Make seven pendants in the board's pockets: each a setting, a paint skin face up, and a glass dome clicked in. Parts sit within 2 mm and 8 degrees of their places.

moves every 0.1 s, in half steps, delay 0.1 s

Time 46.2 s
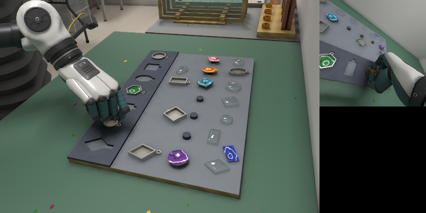C536 R466588360500600500584499446008t517530606i518564607m506543572r490541564l479539558e364534367

hold
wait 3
R503498501
hold
hold
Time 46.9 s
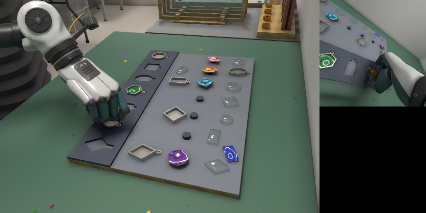C536 R466588360500600500584500446008t517530606i518564607m506543572r490541564l479539558e364534367

R501498502
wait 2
R499504503
R499510503
R499512503
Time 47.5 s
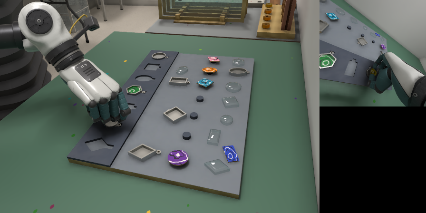C536 R466589360500600500584500446008t517530606i518564607m506543572r490541564l479539558e365535368

R501508502
R501504502t500499501i500501501m500500501
Rt500496501i499503501m500500502r500499501l500500501
Rt500495501i499505501
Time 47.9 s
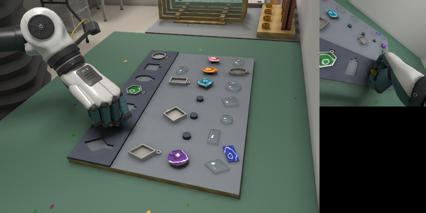C536 R466591360500600500584500446010t517529606i518565608m506543573r491541565l479539558e365536369

Rr500500501
R499498503i500502500
hold
hold
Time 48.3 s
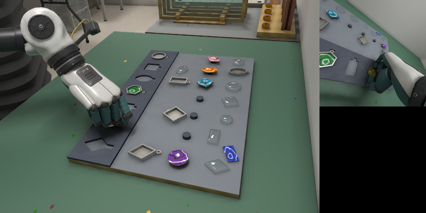C536 R466591360500600500584500446016t517525607i517569608m506543574r491540566l478539559e365536369

R501494502
R501490502
R501486502
R498488501
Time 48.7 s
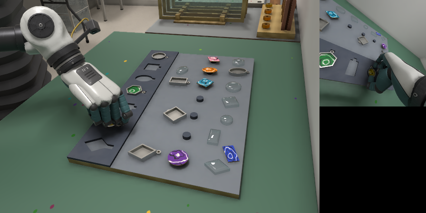C536 R466590360500600500584500446016t517525607i517569608m506543574r491540566l478539559e365535369

hold
hold
hold
R511484490499506498500t499495500i499504500
R522474476499514498500
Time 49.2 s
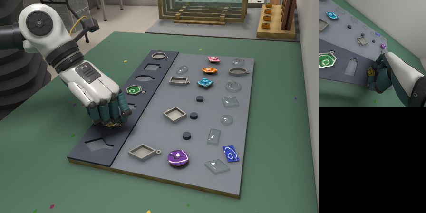C536 R466590360500600500584500446016t517525607i517569608m506543574r491540566l478539559e365535368

R538476455500522500500
R548490442500528500500
R555494434498532501500i500501499
R555496434498532501500
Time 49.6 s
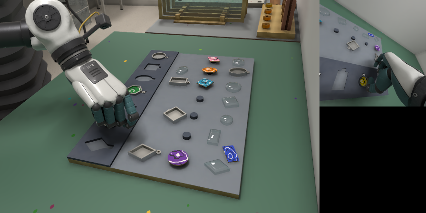C536 R472586352500600500576500435022t516520607i516573608m506543574r491540566l478539559e372533367

R549498444500528500500
R537502456500522500500
R524506471499514498500
R512508483497508499500
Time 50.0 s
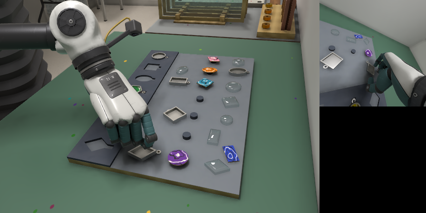C536 R482587340500600501562501422023t516520607i517573607m506543574r491540566l478539559e386532370

R504508494
R502502499
hold
hold
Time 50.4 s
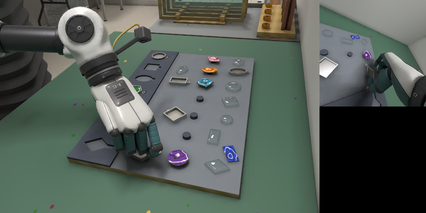C536 R484589337500600500559500420023t516520607i517573607m506543574r491540566l478539559e389532372

hold
R499496503500502500500
R498498501
R500508500
R500518500
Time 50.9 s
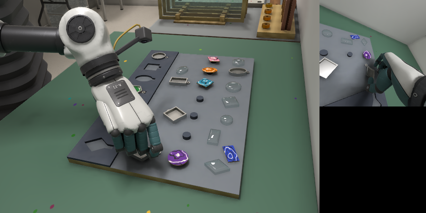C536 R484589337500600500559500419023t516520607i517573607m506543574r491540566l478539559e389532372

R500520500
R500514500t501505500i501495501
R500508500
R499504503
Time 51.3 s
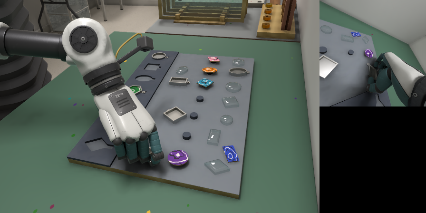C536 R484593337500600500559500419020t517522607i517571608m506543574r491540566l478539559e391533374

Rt500503500i500495500
Rt499498499i500498499
Rt499500499i500496498m500500498r499500499l501500499
Rt500501499m500500497r500500497l501500497
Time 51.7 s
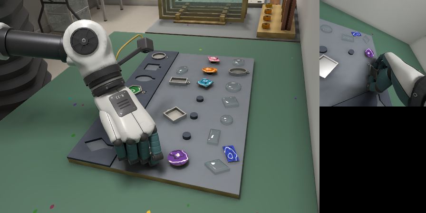C536 R484594337500600500559500419017t517524606i517568608m506543574r491540566l478539559e391533375

Rt501504499i501496499m500500497
Rt501504499m500500497r500500497
R498496501m500500497r500500497l500500498
Ri500496499m500500497l500500498
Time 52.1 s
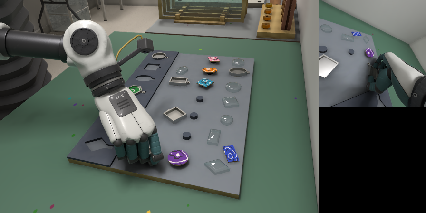C536 R484594337500600500559500419016t517525606i518567608m506543570r490540562l479539556e391533375

Rm500500497r500500497l500501498
R498496501
Ri501495498m500500497r500501498l500501498
hold
R498496501
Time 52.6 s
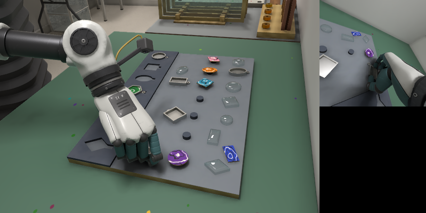C536 R484594337500600500559500419015t518525606i517567608m506543565r491541559l479540553e391533374

Rm500501499r499501499l500501499
hold
R498492501
R498486501
R496476502
R493466503500502500500
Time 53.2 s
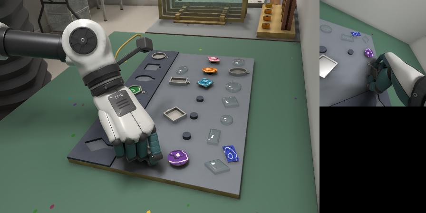C536 R484593337500600500559500419016t518525606i517567608m506544564r490542558l478541552e390532373

R484464508500506500500
R464470513500514500500
R441480519500522500500
R421488524500530500500
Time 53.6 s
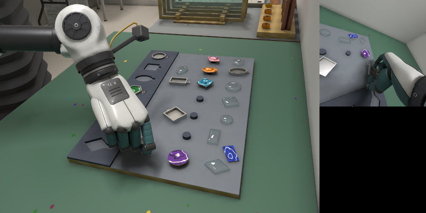C536 R479587339500600500553500415016t518525606i517567608m506544564r490542558l478541552e383533370

R415494527500534500500
R425500524500530500500
R443504520500522500500
R464508513501514502500
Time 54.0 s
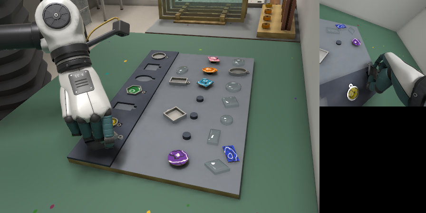C536 R464586343501600499535499406016t518525606i517567608m506544564r490542558l478541552e373534368

R482508509501508502500
R493506503
hold
R501498502
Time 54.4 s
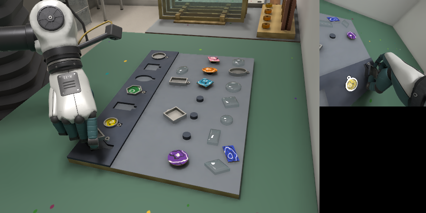C536 R460588344500600500530500405016t518525606i517567608m506544564r490542558l478541552e371535369

R501498502
hold
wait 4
R502496504
hold
